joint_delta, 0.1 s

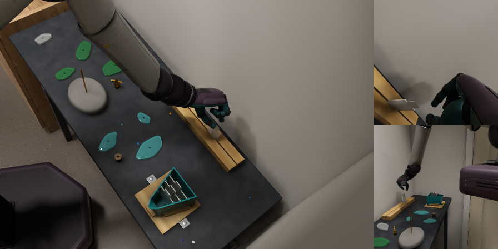R joints -7 61 -5 93 16 -27 -45, 691 -7 936, 33 -45 -83, 90 41 14, 5, tips 15 32 125, 15 61 126, 7 44 74, -10 40 66, -21 39 59. Torso joints 825. Camera 431 -427 1774, 19 44 -88, 97 -20 10

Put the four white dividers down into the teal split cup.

R491538497467512497499501t500500500i500500500m500500500r500500499l500500500
